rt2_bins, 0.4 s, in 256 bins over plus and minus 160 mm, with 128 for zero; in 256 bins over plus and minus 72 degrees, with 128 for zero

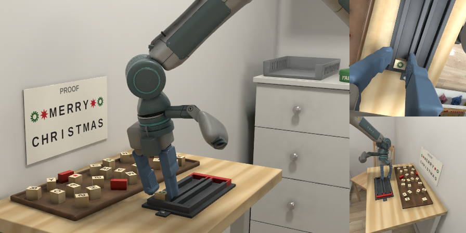R 516 227 33, -12 -21 -97, -99 4 12, 33. Camera 57 1133 394, 44 -88 -20, -89 -45 1

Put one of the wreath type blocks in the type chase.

0 129 129 146 128 128 126 169
